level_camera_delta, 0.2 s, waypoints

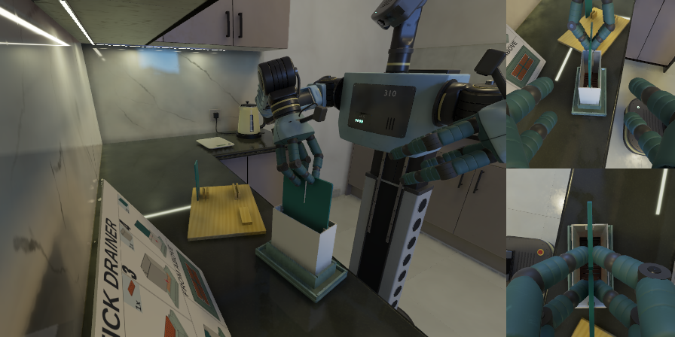R 111 209 485, 28 89 -35, -77 0 -64, 0, tips 19 -7 130, 19 7 130, -19 7 131, -19 -7 131. L 237 117 346, -55 57 61, 74 0 67, 66, tips 19 41 131, 19 -41 131, -19 -41 131, -19 41 131. Base. Camera 437, 0 36 93, 100 -1 0

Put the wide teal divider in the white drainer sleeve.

R500540500t500518490i500472482m500471481r500530480 L500500500500500500501t500500500i500500500m500499500r500500500
